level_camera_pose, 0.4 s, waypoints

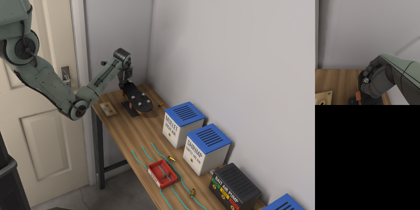R -117 891 1321, 0 100 0, 10 0 99, 22, tips 20 35 149, 31 77 150, 8 77 150, -13 49 74. Base. Camera 1014, 6 62 79, 100 -9 0
R471723580500600500510500599022t500500500i500500500m500500500r500500500 B500500500

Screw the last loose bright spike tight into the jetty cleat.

R471723580500600500451500587023t500499500i500501500r500500506
